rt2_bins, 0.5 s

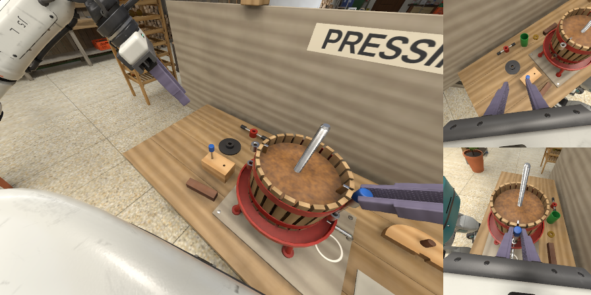R 360 -174 268, 21 66 -72, 96 -30 0, 21. L 467 292 321, 35 -35 -87, -71 -70 0, 46. Base. Camera 143 31 530, 63 27 -73, 39 -92 0

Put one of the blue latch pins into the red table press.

0 128 128 128 128 128 128 134 128 128 128 128 128 128 164 128 128 128
